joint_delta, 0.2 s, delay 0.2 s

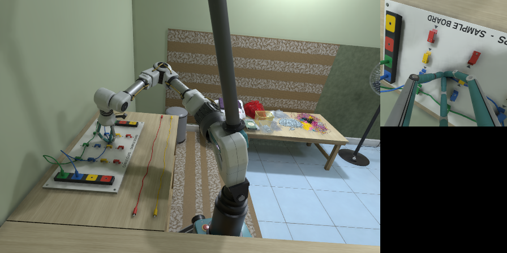R joints 142 62 -123 123 91 -93 -10, 581 -373 28, 3 -30 -95, 42 87 -26, 2, tips 0 -5 201, 6 3 202, -8 5 201. Torso joints 141. Base. Camera 466 718 732, -25 -83 -49, -97 24 8

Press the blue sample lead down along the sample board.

R512494515478527484495504t500512495i484491493m516490493 B500500500
